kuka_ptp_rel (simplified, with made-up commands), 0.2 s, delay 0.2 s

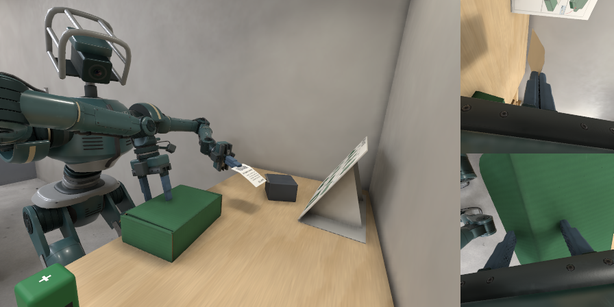R joints 107 21 -101 121 -95 79 6, 374 -25 81, 26 2 -96, 96 7 27, 71. L joints 70 79 -87 130 -10 -29 2, 510 230 144, 91 -38 -17, 16 -6 99, 0. Torso joints 284. Base. Camera 830 -447 360, -45 86 -22, 88 47 6

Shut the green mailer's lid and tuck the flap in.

R: GRIP(74.2)
L: PTP_REL {A1 0.04, A2 -0.01, A3 0.00, A4 -0.01, A5 0.07, A6 0.01, A7 -0.05}
L: GRIP(0.4)
